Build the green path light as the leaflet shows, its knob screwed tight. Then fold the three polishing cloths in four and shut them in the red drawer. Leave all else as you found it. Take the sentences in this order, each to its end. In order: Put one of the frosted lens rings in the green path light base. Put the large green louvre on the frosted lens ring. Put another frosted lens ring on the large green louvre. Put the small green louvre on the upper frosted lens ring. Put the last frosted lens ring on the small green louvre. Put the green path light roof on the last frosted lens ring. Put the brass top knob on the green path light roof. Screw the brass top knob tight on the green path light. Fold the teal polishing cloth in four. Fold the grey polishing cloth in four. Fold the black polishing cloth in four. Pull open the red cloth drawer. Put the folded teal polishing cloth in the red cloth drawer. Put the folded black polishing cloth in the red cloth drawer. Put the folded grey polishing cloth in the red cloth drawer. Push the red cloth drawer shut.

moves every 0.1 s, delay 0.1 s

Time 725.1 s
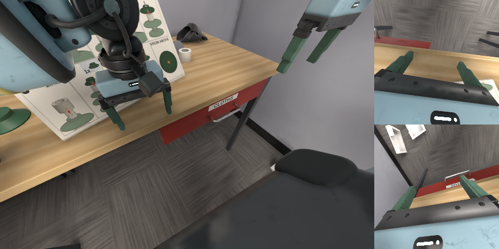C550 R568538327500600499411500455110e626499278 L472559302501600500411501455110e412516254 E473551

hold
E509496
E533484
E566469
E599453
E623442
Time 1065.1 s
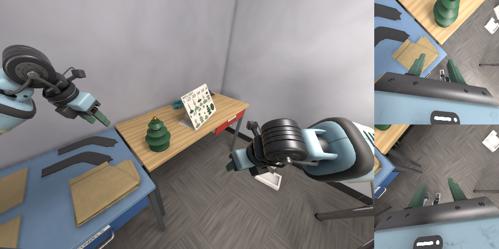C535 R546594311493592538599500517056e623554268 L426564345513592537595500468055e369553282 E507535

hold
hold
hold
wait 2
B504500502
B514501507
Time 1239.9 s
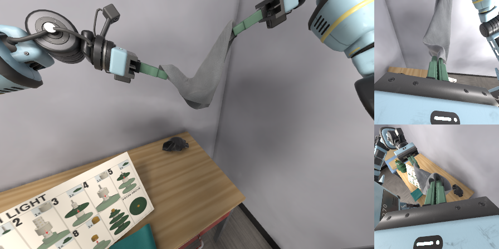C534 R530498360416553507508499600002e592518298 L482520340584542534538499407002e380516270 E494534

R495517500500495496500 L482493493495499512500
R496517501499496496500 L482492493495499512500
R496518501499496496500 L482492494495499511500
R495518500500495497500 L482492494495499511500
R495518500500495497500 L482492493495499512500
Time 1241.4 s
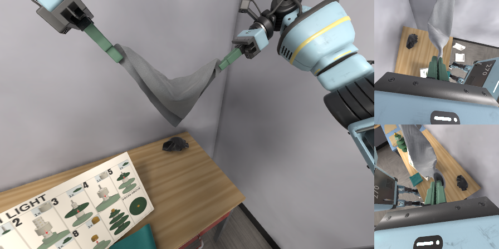C534 R525520360425566492489500599002e587525303 L458510331550583525544500410002e388498262 E494534

hold
R500500500500500500538
hold
hold
hold
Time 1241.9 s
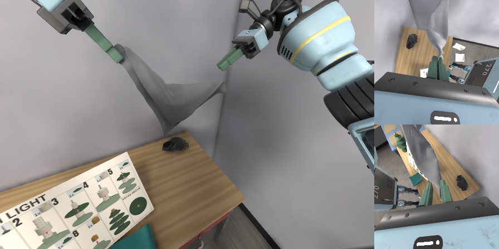C534 R525520360425566492489500599034e587525303 L458510331551583525544500410002e388498262 E494534

hold
hold
hold
hold
hold
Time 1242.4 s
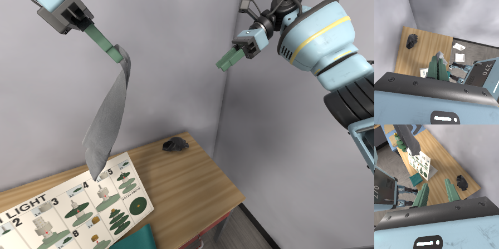C534 R525520360425566492489500599040e587525303 L458510331551583525544500410002e388498262 E494534

hold
hold
hold
hold
hold
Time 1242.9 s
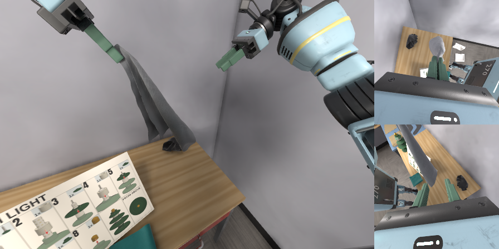C534 R525520360425566492489500599040e587525303 L458510331551583525544500410002e388498262 E494534

hold
hold
hold
hold
hold
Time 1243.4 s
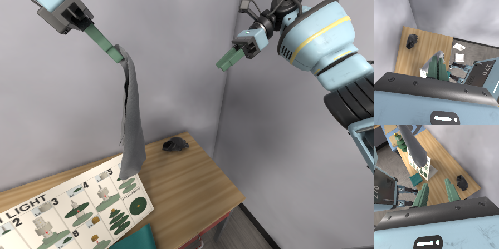C534 R525520360425566492489500599040e587525303 L458510331551583525544500410002e388498262 E494534

hold
hold
hold
hold
hold
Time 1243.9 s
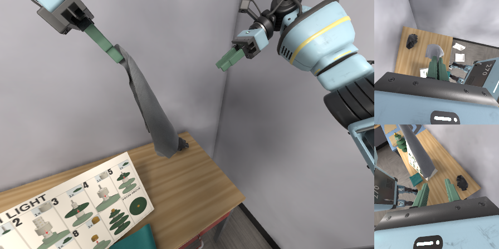C534 R525520360425566492489500599040e587525303 L458510331551583525544500410002e388498262 E494534

hold
hold
hold
hold
hold
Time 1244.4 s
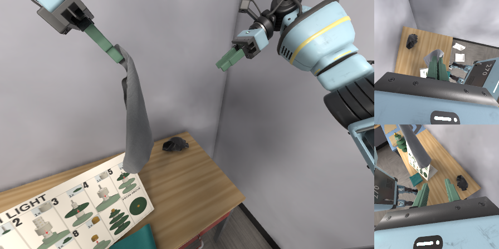C534 R525520360425566492489500599040e587525303 L458510331551583524544500410002e388498262 E494534

hold
hold
hold
hold
hold
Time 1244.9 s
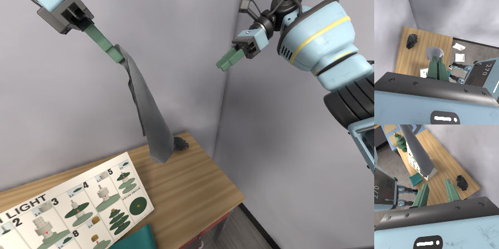C534 R525520360425566492489500599040e587525303 L458510331551583525544500410002e388498262 E494534

hold
hold
hold
hold
hold
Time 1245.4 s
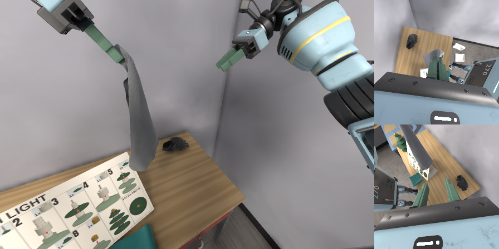C534 R525520360425566492489500599040e587525303 L458510331551583525544500410002e388498262 E494534

hold
hold
hold
hold
hold
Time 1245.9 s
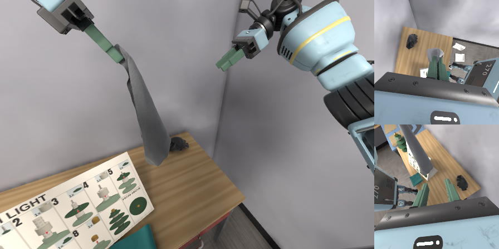C534 R525520360425566492489500599040e587525303 L458510331551583525544500410002e388498262 E494534

hold
hold
hold
hold
hold
